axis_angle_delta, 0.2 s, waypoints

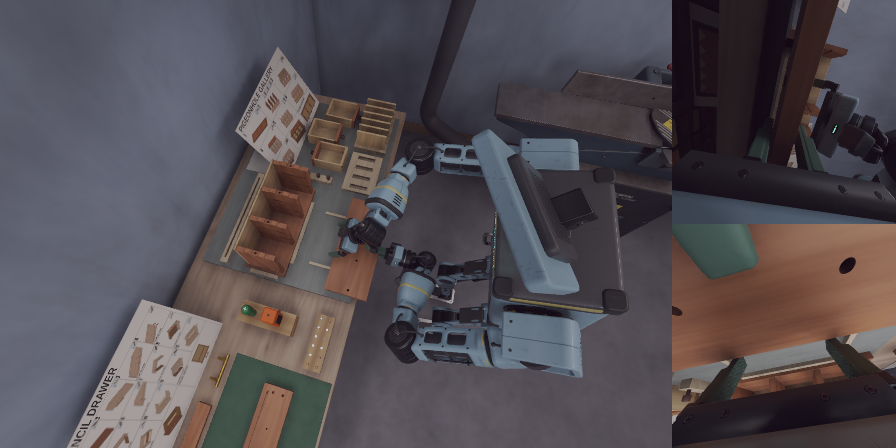R 594 -8 53, 58 -4 -82, 6 100 0, 110. L 472 -1 40, 100 -5 0, 0 0 100, 30. Base. Camera 472 375 1182, 11 -36 -92, -97 -23 -3

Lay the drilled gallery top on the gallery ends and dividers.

right position: 0.3 0.0 1.8; rotation: -0.20 0.96 0.18 0.5
left position: 0.0 0.0 0.0; gripper: 0.2
